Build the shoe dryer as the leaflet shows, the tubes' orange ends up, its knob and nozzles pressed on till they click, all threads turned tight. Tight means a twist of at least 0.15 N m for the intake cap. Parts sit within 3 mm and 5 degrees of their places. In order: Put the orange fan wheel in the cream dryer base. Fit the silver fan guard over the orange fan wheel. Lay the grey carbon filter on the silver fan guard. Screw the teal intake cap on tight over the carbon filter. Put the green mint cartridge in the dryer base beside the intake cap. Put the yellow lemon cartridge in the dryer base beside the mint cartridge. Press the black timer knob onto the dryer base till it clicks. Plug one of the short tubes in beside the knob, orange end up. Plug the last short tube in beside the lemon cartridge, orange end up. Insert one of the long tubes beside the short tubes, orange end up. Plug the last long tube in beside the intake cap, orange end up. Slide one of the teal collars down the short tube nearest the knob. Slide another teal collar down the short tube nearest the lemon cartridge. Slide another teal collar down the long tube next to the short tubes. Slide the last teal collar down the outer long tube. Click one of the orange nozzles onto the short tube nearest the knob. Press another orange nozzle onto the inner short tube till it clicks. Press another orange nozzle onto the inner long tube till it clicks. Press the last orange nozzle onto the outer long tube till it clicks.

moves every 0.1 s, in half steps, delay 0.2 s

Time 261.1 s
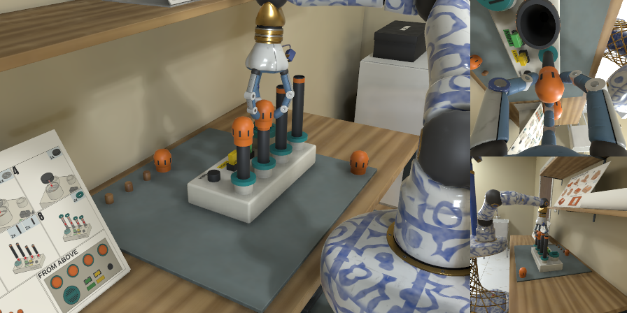C527 R514598503493599487538490408038t500474645i524515646m477515646e595537485

R500516500
R500518500
R500520500
R500524500i460476470m539476470
R500526500
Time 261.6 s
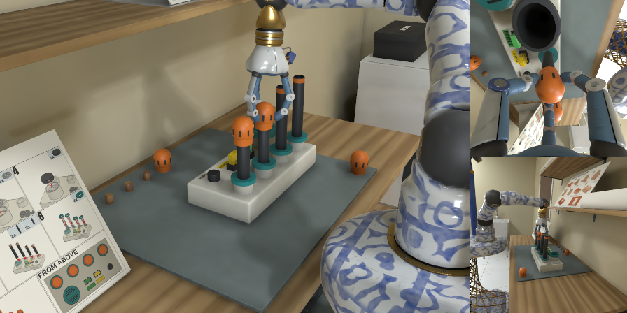C527 R514599503493599487538491408038t500474645i524515646m477515645e595538485

R500528500
R500526500
hold
R497500502
R498500501
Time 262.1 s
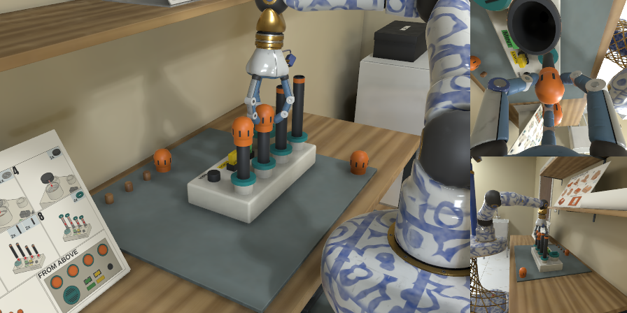C527 R514601503493599487538491408038t500474644i523516645m476514645e596538485

hold
hold
hold
hold
R500502500t500526487i467479479m534480479
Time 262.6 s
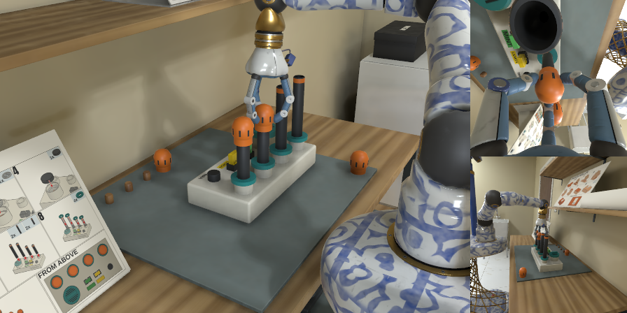C527 R514600503493599487538490408038t500474645i523515645m476514645e595538485

R500498500t500511496i486491494m514492494
R500494500t500499500i500500501m500500501
R500488500i500501500m500501500
R500470500t500499500i501501500m499501500
R502454499t500499499i501501499m499501499
R510450497502502499500t500495500i504502500m496502500
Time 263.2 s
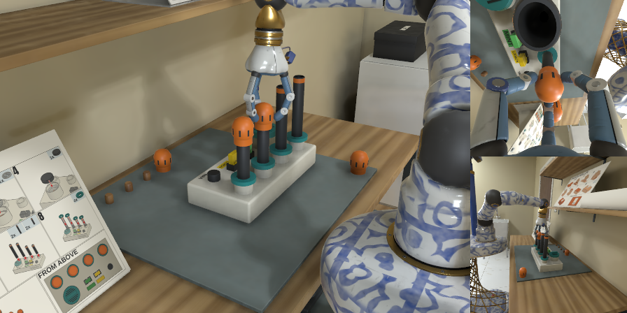C527 R514598503493599487538490408043t500471645i525517646m474515646e595537485

R525456496500502497500t500490501i509504500m491505500
R554474491499504496500m492504500
R580492489499506496500t500494501i506502500m495503500e566492474
R601512490499508496500e584502471
R608530499499508493500e585508467
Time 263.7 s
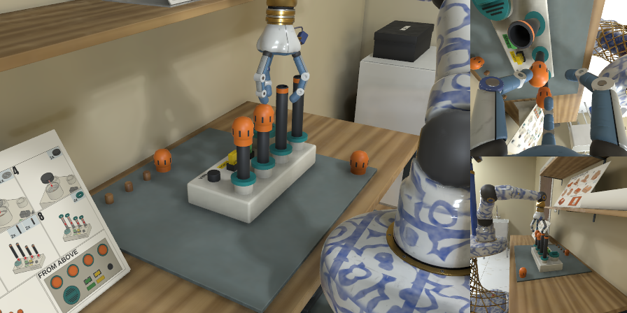C527 R522588502495599488535490407061t500462646i533520646m466519646e599531480

R608548518499508493500
R596562539498508494500
R584570556495510494500t500499500
R576574565495510494500
R571576569498510494500e518546517
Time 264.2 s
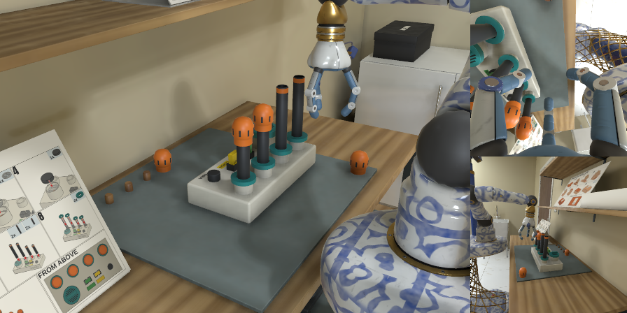C527 R551600507499599487527488405064t500460646i535520646m466520646e620535473

R571578569498510494500e515552519
R569578566498510494500e510552520
R564576559499510496500
R549570543499508496500
R531564527499506496500
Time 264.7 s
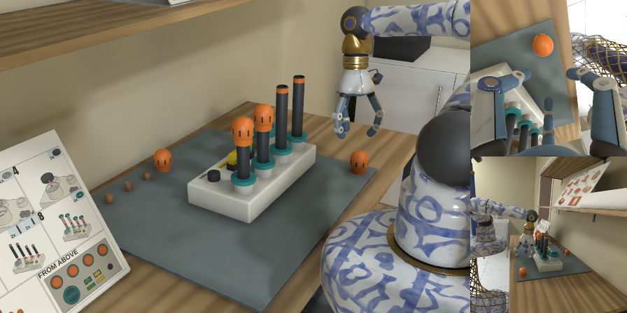C527 R570621525501598482517482403064t500460646i535520646m466520646e626549477

R513548513500504497500
R505528504
R502512499
hold
hold
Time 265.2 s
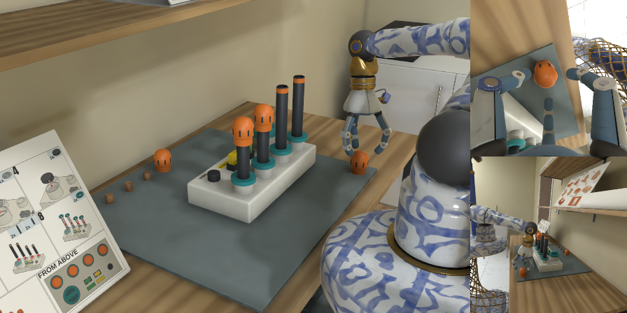C527 R577634530502598481512481403064t500460646i535520646m466520646e626557480

hold
hold
R497516502
R495532504
R497532502e501526507
R500526500e502518503
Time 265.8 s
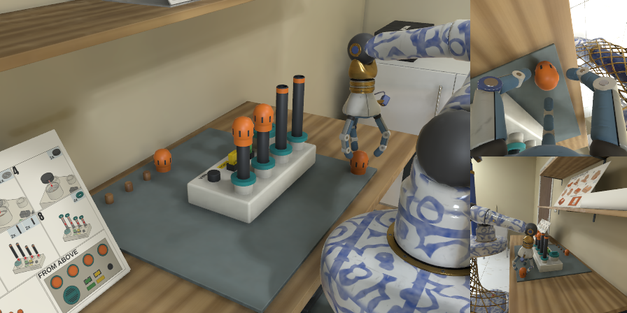C527 R576637531503598481512481403064t500460646i535520646m466520646e626557481

R502516499e501508502
hold
R500502500
hold
hold
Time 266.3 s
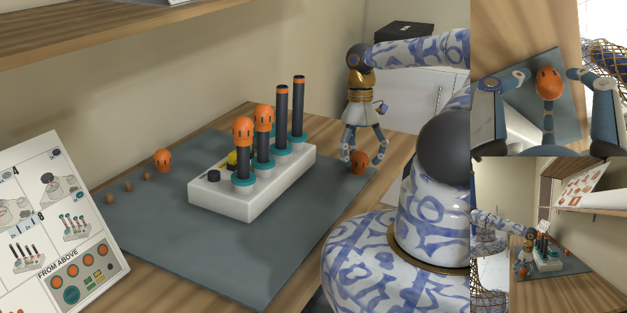C527 R576642531503598481512481403064t500460646i535520646m466520646e626561482

hold
Rt500504500i496498500m504498500
hold
Rt500504500
Rt500504500i497498500m504498500
Rt500504500i497498500m503498500
Rt500504500i497498500m503498500
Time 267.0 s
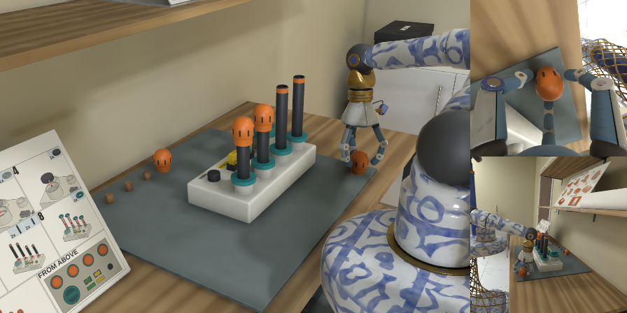C527 R576642531503598481512481403056t500464646i531519646m469518646e626561482

Rt500504500i497498500m503498500
Rt500504500i497498500m503498500
Rt500504500i497498500m503498500
Rt500504500i497498500m503498500
Rt500499500i501500500m499500500
Rt500509497i488493496m512493496
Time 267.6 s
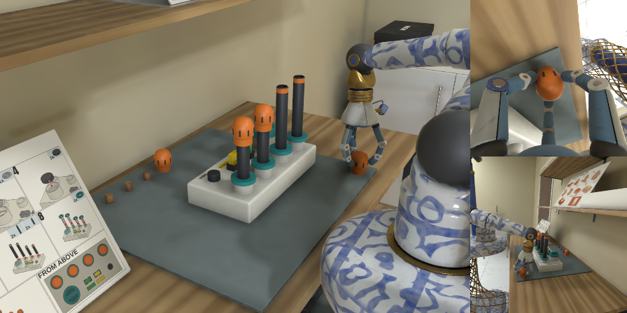C527 R576642531503598481512481403044t500471647i527516646m474515646e626561482

Rt500519492i476486488m524486488
Rt500527487i468482481m532482481
R499488498500502500500
R497468500t500525488
R486444498500504500500i470482482
R468422495499510498500
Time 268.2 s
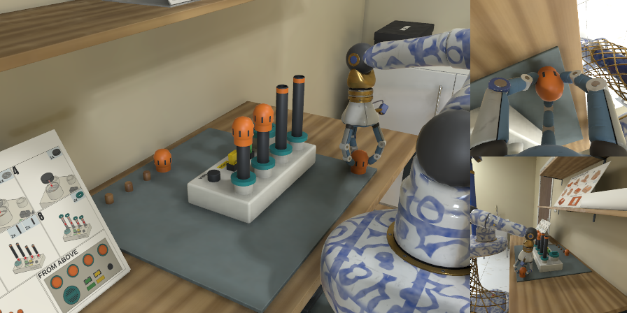C527 R576641531502598481512481402039t500473646i525515645m476514646e626560481

R451410492497512500500e473456501
R437404491497512500500e465460504
R435404487499512498500e461458505
R435402487500512500500e458454502
R437400488498512501500e457456500
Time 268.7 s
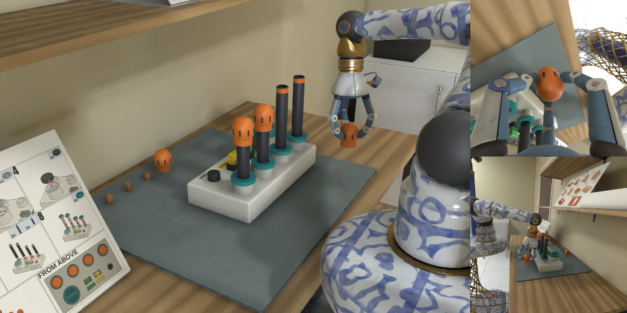C527 R566620529501598481503481402039t500473645i525515645m476514646e620550481

R440398488498510501500e453458498
R440402491500510500500e450460498
R436404489500512500500
R430416488498514501500
R423434489500514503500
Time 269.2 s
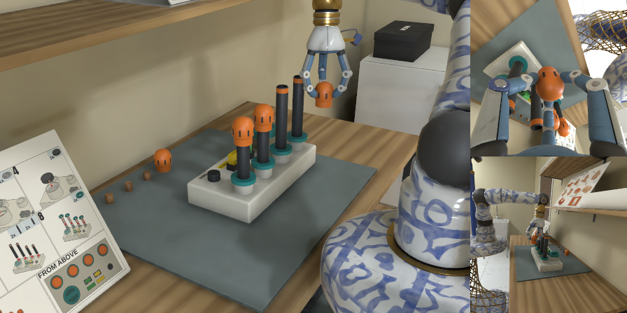C527 R548592526499598481493481402039t500473645i525515645m476514646e607537481

R425454492500514500500
R438476495500512500500
R455490497500508500500
R476502498498506501500
R489506499
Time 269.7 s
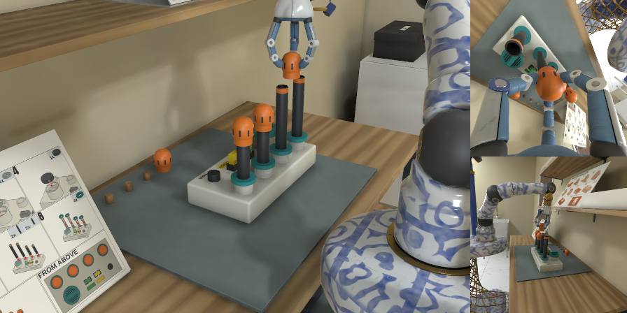C527 R529575523497598481480481404039t500473645i525515645m476514646e591531482

hold
R502500499501500502500
hold
hold
hold
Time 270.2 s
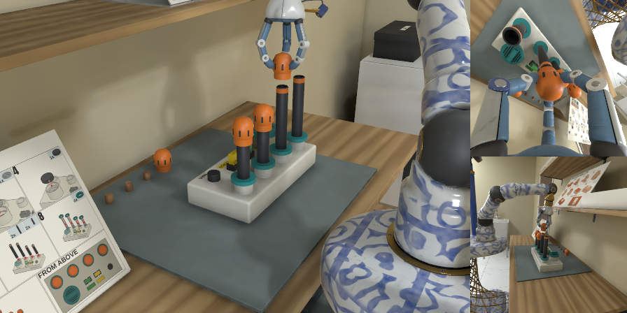C527 R525576522495598481478480405039t500473645i525515645m476514646e589531482

Rt500528486i466479478m535481477
R500504497503500500500t500531483i462478473m538479472
R499508496504500499500t500532482i461477472m539479471
R499508496504500499500
R500508497503500500500
R502508499501500502500
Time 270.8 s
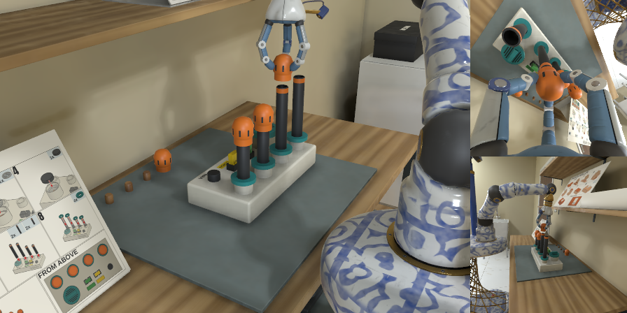C527 R525577522495598483478482404038t500474645i525514645m477514645e590530482

R502510499
R500510500e506510505
R500510500
R500510500
R500508500
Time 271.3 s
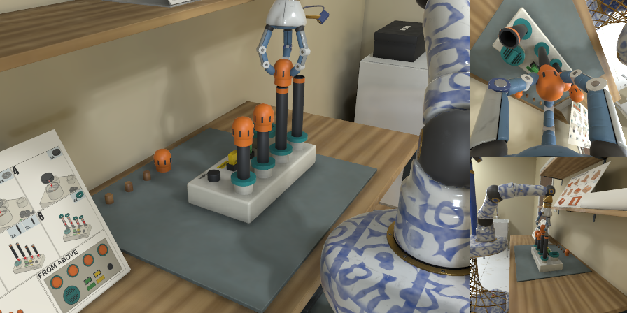C527 R525580522495599484478483404038t500474645i525514645m477514645e592531482

R500508500
R500510500
R500510500
R500510500
R500514500
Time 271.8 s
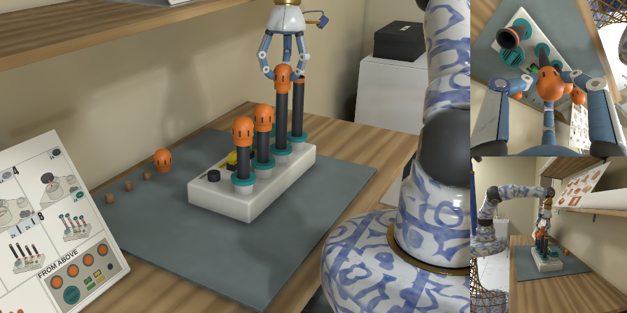C527 R525582522495599484478483404038t500474645i525514645m477514645e593532482

R500516500
R501518502
R501520502i460478471
R500524500i461477472m537477473
R500526500
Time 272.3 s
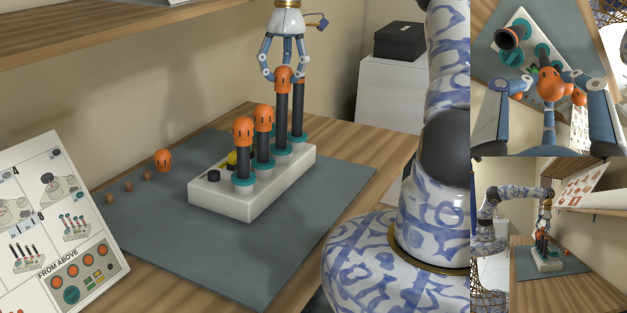C527 R525584522495599484478483404038t500474645i525515645m477515645e593533483

R500528503
R501526502
hold
R498502504
hold
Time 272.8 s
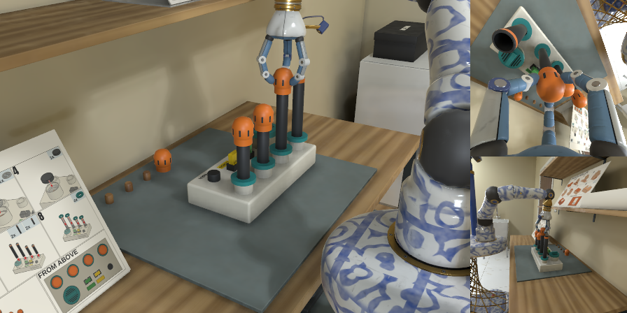C527 R525585521495599484478484404038t500475644i525515645m477515645e593533483

R499504498
hold
hold
hold
R500502500t500526487i468481480m532481479
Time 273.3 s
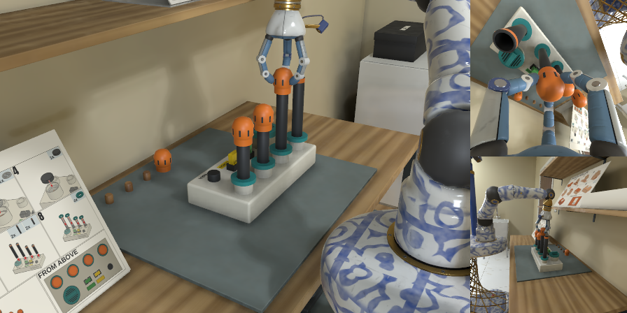C527 R525585522495599484478483404038t500474645i525515645m476514645e593533483

R500500500t500510496i486492495m514492495
R500496500t500499500i500500501m500500501
R502490499t500499500i501500500m499500500
R500476500t500499500i501501500m499501500
R500462500t500499499i501501499m499501499
R502454499t500495500i503502500m496503500
R506456498t500490501i508504500m492505500
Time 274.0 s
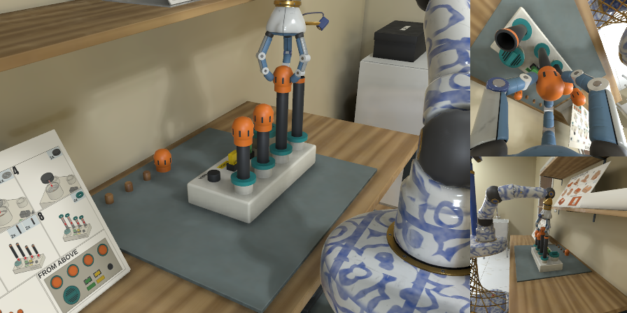C527 R525582522495599484478483404044t500472645i527516646m474515646e592532482

R515474493501500502500i507503501
R523490487t500494501
R528494484t500497501
R527490482499500498500
R522484483e518494491
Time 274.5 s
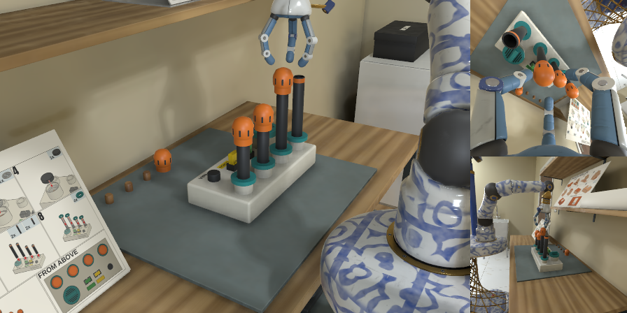C527 R529573520494599485478484404061t500462646i534520646m466520646e594528479

R516482488m499500501
R509490495
hold
R500500500
hold
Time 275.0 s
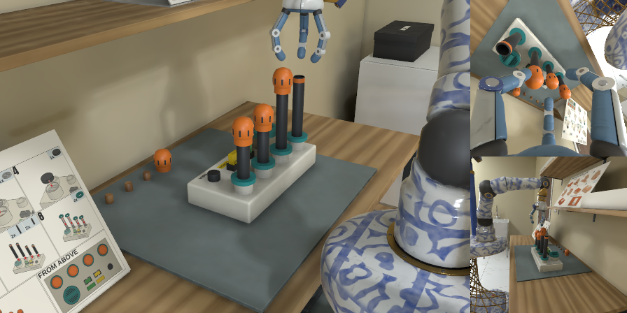C527 R534570517495599484478484404064t500460647i534520646m465520647e599525476

R500498500t500499500i501501500
R506492495
R513486490
R523496484
R531508481
R532508480
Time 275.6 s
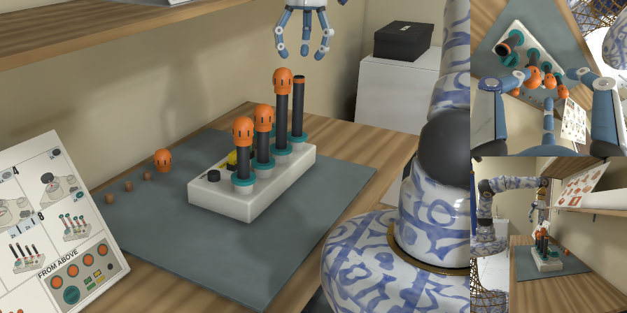C527 R536568515495599484478484404065t500459647i535521646m465520647e600525475

R525504483
R514502489
hold
hold
hold
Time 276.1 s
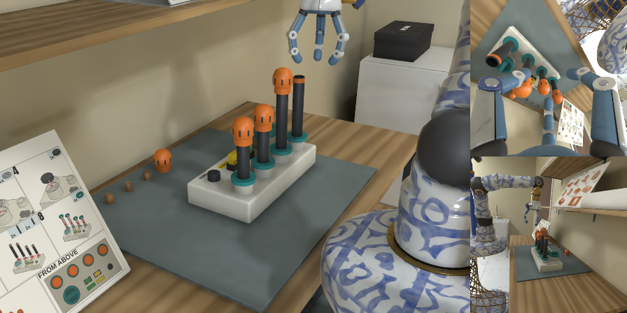C527 R542570511495599484478484404065t500459647i535521646m465520647e608523470

hold
B501502500
B502504500
B503505500
B503507500
B503508500
B504508500
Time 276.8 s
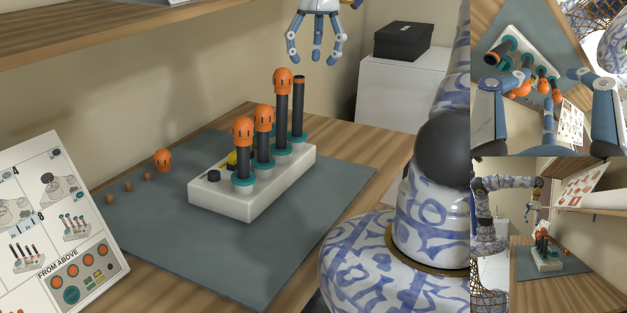C527 R541570510495599484478483404065t500459647i535521646m465520647e606523469

B504508500
R500500503 B504508500
B504508501
B503507501
B502505500
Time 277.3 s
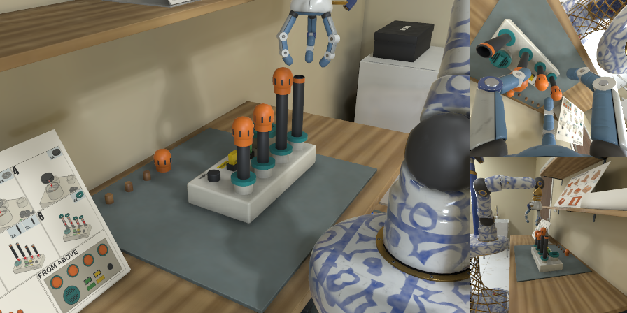C527 R537570508495599484478483404065t500459647i535521646m465520647e602523467

hold
B501501500
hold
hold
B500501500
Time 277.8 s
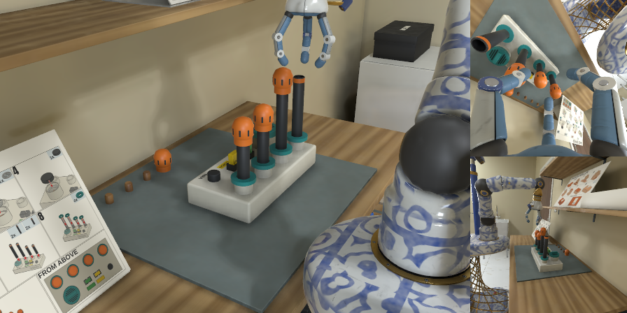C527 R534570507495599484478483404065t500459647i535521646m465520647e600523465

hold
B501502500
hold
B501502500
B501502500
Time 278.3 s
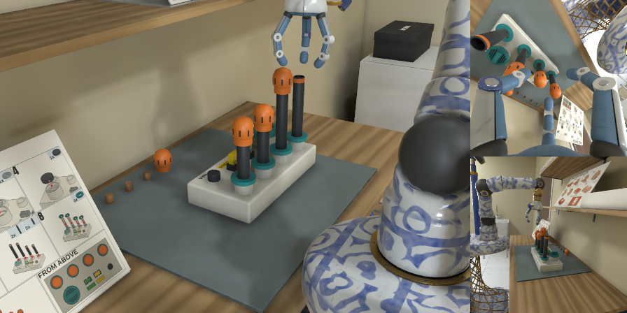C527 R534570506495599484478483404065t500459647i535521646m465520647e599523465

B501503500
B501503500
B502503500
B502503500
B502504500
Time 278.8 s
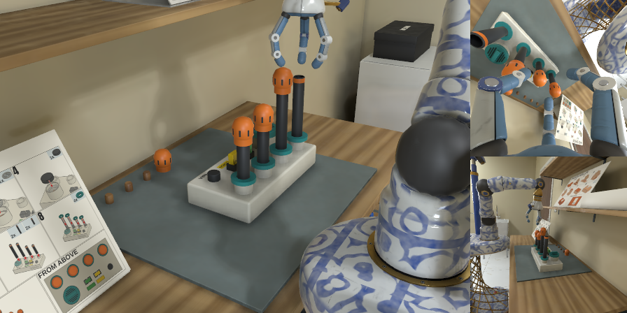C527 R532570505495599484478483404065t500459647i535521646m465520647e598523464

B501504500
B502504500
B502504500
B502504500
B502505500
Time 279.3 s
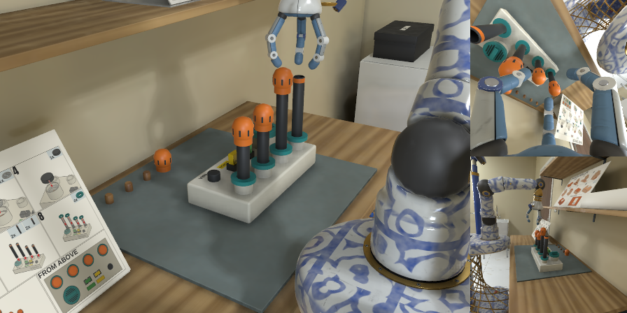C527 R531570504495599484478483404065t500459647i535521646m465520647e596523463

B502505500
B502505500
B502504500
B502505500
B503505501
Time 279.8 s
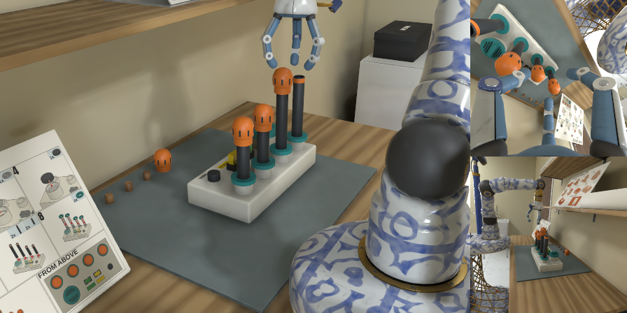C527 R528570503495599484478483404065t500459647i535521646m465520647e594523462

B503505501
B502505500
B502505500
B502504500
B502504500
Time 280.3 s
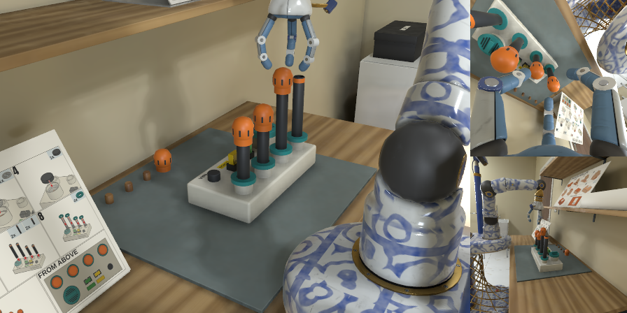C527 R525570501495599484478483404065t500459647i535521646m465520647e591523460

B502505500
B502505500
B502504500
B502504500
B502504500
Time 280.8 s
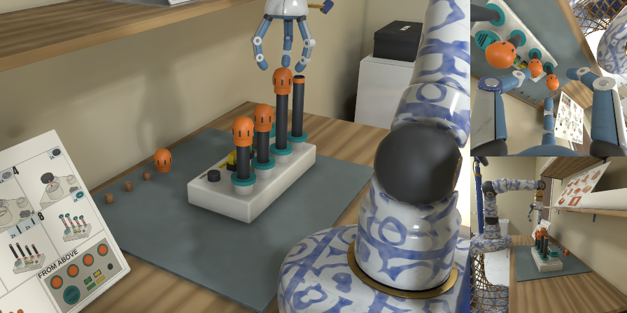C527 R523570499495599484478483404065t500459647i535521646m465520647e589523458

B502503500
B502503500
B501503500
B501503500
B501503500
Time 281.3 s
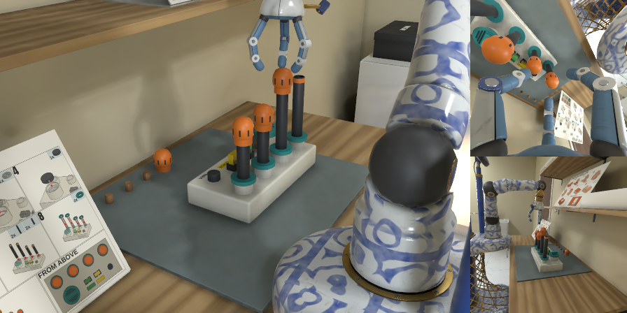C527 R521570498495599484478483404065t500459647i535521646m465520647e587523457

B501503500
B501502500
B501502500
hold
hold
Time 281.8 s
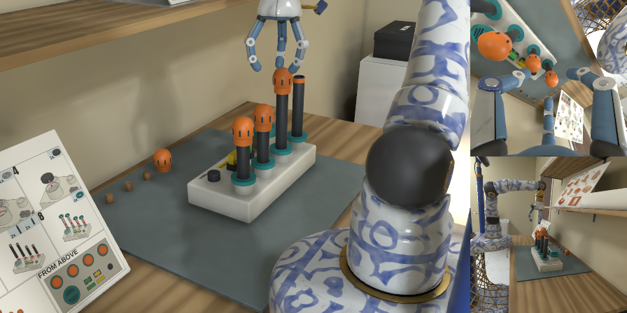C527 R520570497495599484478483404065t500459647i535521646m465520647e585523456

B501501500
hold
hold
B501502500
B502505500
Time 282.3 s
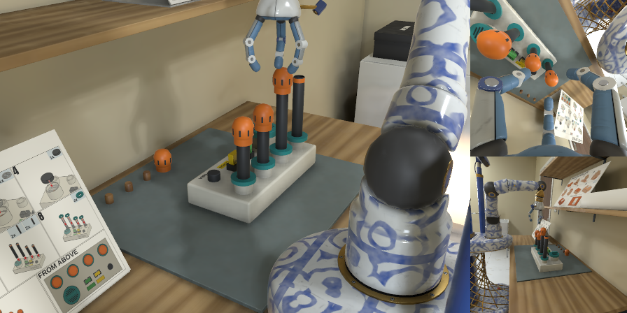C527 R519570497495599484478483404065t500459647i535521646m465520647e585523456

B502505500
hold
hold
hold
hold
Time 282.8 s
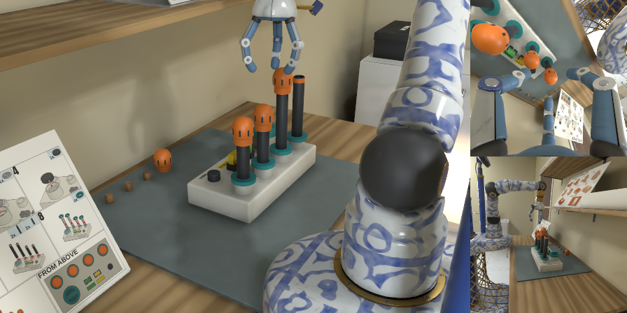C527 R517570496495599484478483404065t500459647i535521646m465520647e583523455

R482508496504500499500t500499500i501500500m499500500
R461518492508500501500
R436526473511500501500
R421532453514500502500
R415536439514500502500
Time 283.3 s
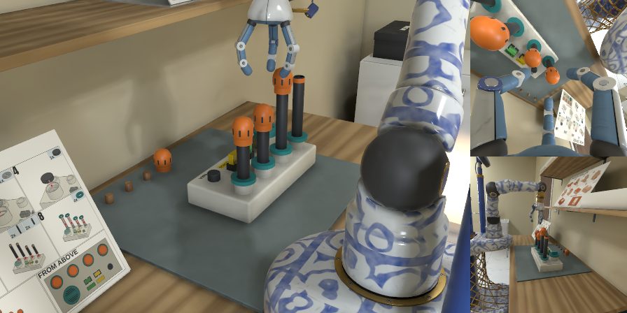C527 R514572495495599487478486403066t500459647i536521646m464520647e582522455

R414540435514500502500
R420548443514502502500e462488499
R430556458515502503500
R445564482516500505500
R461572505518500507500
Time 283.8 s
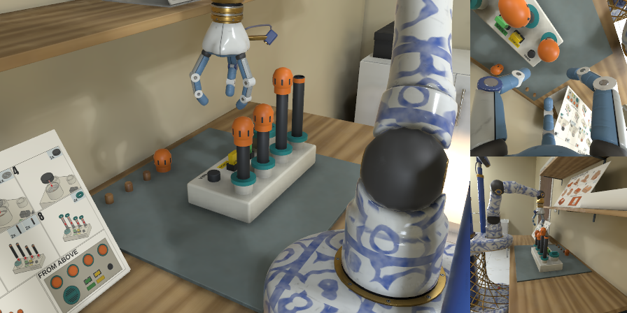C527 R491583481495600501478500403066t500458647i536521646m464520647e572517454

R476584534518500507500
R487588555519500505500
R483584573519500505500e477534536
R474576584516500505500e470546543
R461566591514500505500e459550545
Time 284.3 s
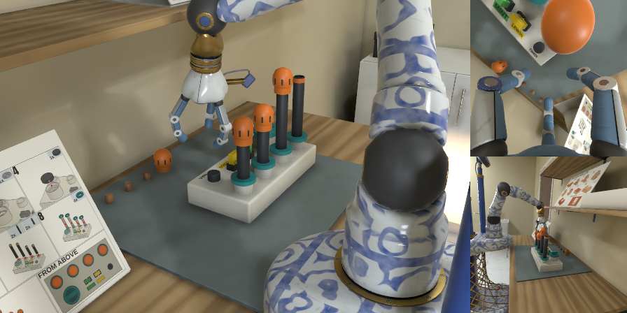C527 R481604485491598517477515404066t500458647i536521646m464520647e564520458

R452554592512500503500e449554542
R445540593511502501500e442558537
R443532590510502500500e438560530
R442528588510500500500e436562524
R444524584508500501500e433560518
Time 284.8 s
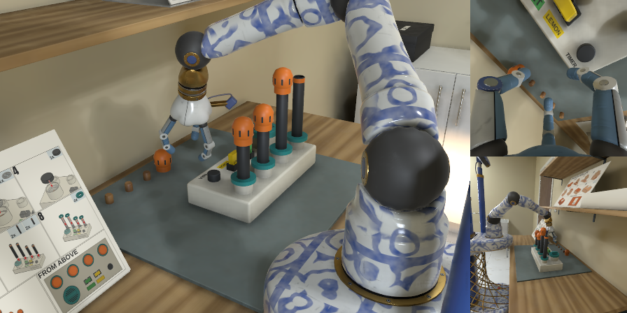C527 R469621509488595528476524406066t500458647i536521646m464520647e551535470

R447526579507500500500e433560511
R454528568507502500500e436558506
R465526552508502501500e451548502
R476524541e464540500
R485520527506500501500e477528500
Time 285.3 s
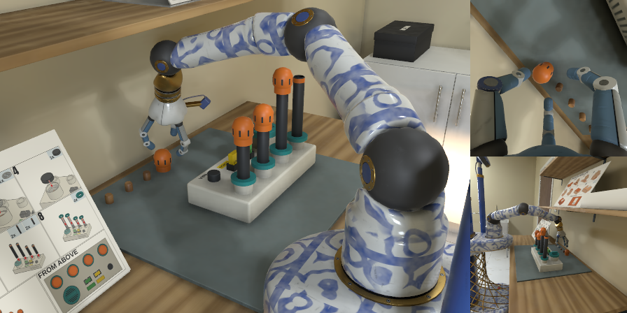C527 R454629531489594532476529407066t500458647i536521646m464520647e532552474

R493516513
hold
hold
R501500502
hold
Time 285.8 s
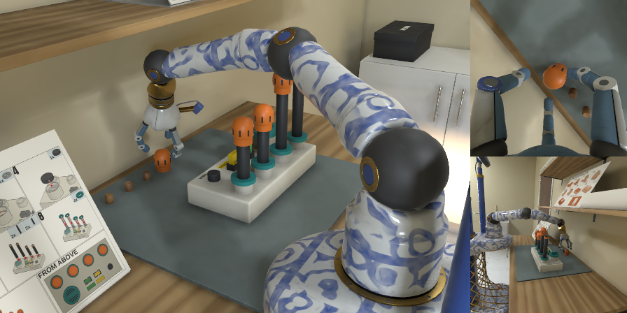C527 R450633537489593535476532408066t500458647i536521646m464520647e526559474

R500500500
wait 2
R499512498
R496526498
R497532500
R499532498
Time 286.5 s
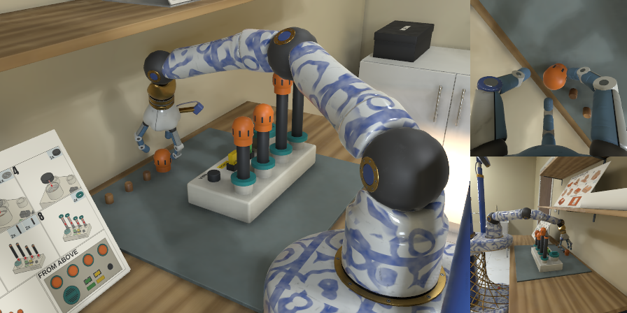C527 R450634537489593536476532408066t500458647i536521646m464520647e526559474

R500524500
R500514500
R500508500
hold
hold
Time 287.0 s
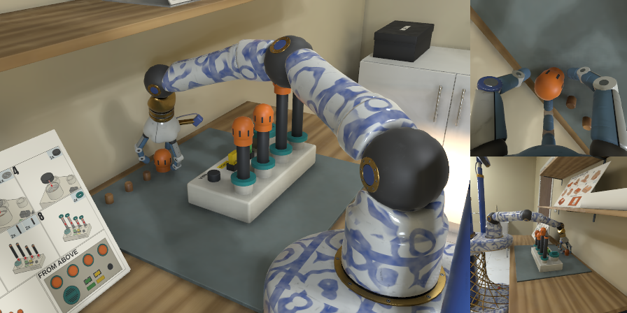C527 R450642537489593536476532408066t500458647i536521646m464520647e525563475

hold
Rt500505500i496498500m505498500
hold
Rt500505500i496498500m505498500
Rt500505500i496498500m505497500
Rt500505500i496498500m505497500
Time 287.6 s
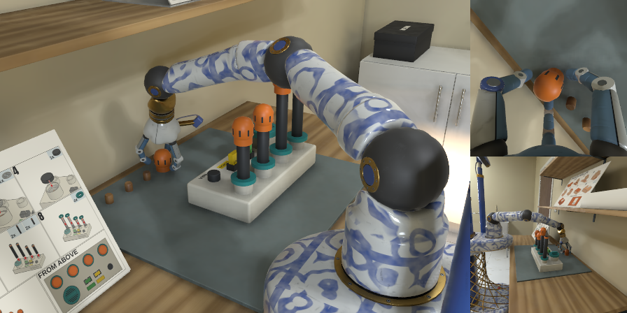C527 R450642537489593536476532409059t500463647i533519646m468519647e525563475

Rt500505500i496498500m505497500
Rt500505500i496498500m505497500
Rt500505500i496498500m505497500
Rt500501500i496497500m501499500
Rt500506498i494496498m508495497
Rt500516494i481489492m520488490
